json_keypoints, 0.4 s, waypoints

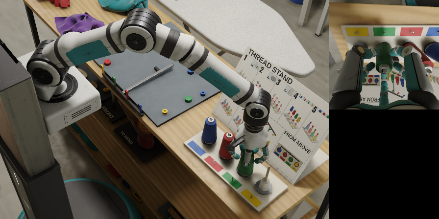R 470 -508 945, 0 0 -100, 79 62 0, 51, tips 0 -33 147, 32 -10 146, 20 27 147, -20 27 147, -31 -10 146. Base. Camera -344 -1133 2259, 41 54 -74, 80 -61 0
{"arm": {"points": [470.3, -508.7, 1065.4, 442.4, -530.1, 945.4, 498.1, -486.4, 945.5], "thumb": [0.0, -33.3, 146.6], "index": [31.8, -10.0, 146.4], "middle": [19.7, 26.8, 146.7], "ring": [-19.7, 27.1, 146.8], "little": [-31.4, -10.2, 146.4]}, "base": [0.0, 0.0, 0.000]}

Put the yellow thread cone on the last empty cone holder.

{"arm": {"points": [476.1, -471.7, 1117.9, 446.9, -494.5, 997.9, 505.2, -448.7, 997.9], "thumb": [0.0, -35.3, 146.6], "index": [33.3, -10.6, 146.4], "middle": [20.7, 28.8, 146.7], "ring": [-20.0, 27.8, 146.6], "little": [-33.4, -11.2, 146.4]}, "base": [0.0, -0.2, 0.000]}
